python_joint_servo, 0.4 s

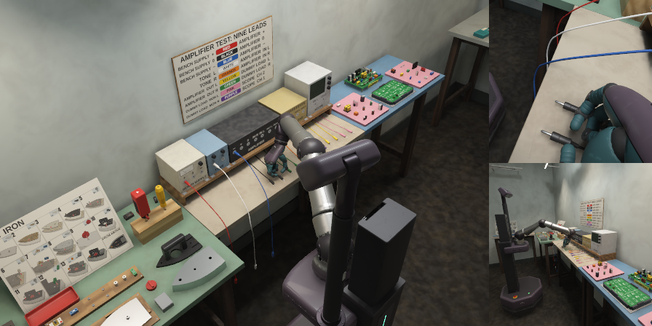R joints 33 66 4 41 22 104 -107, 547 -231 812, -35 1 -94, 14 99 -4, 8, tips 17 30 106, 18 64 108, 6 43 74, -10 41 66, -21 39 59. Torso joints 546. Base. Camera -466 764 2113, 59 -47 -65, -66 -75 -6
arm.servo_j([0.581, 1.147, 0.061, 0.711, 0.390, 1.813, -1.860])
arm.gripper.move(0.008)
arm.move_thumb(0.017, 0.030, 0.106)
arm.move_index(0.018, 0.064, 0.108)
arm.move_middle(0.006, 0.043, 0.074)
arm.move_ring(-0.010, 0.041, 0.066)
arm.move_little(-0.021, 0.039, 0.059)
torso.move(0.546)
base.move(0.000, 0.000, 0.000)

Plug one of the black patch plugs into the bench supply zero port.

arm.servo_j([0.586, 1.148, 0.061, 0.755, 0.388, 1.771, -1.875])
arm.move_index(0.017, 0.064, 0.108)
arm.move_middle(0.006, 0.044, 0.074)
